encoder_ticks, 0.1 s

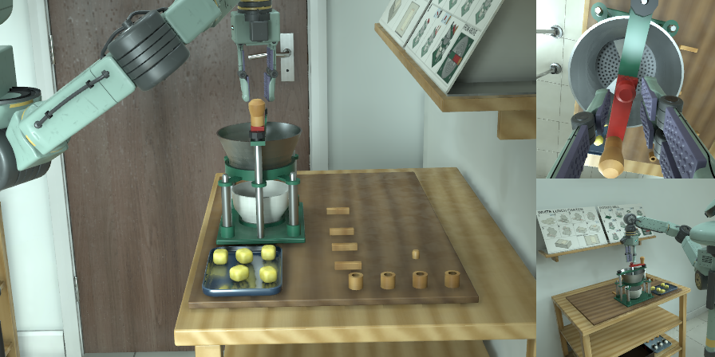R joints 33 120 -70 91 -58 105 -33, 655 172 283, 0 2 -100, 98 19 0, 31. Torso joints 619. Base. Camera 687 -1422 589, -1 96 -29, 100 0 -3
2422,3413,1249,3082,1392,3246,1678,31,619,0,0,2048

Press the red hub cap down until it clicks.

2421,3415,1250,3078,1394,3249,1677,31,619,0,0,2048
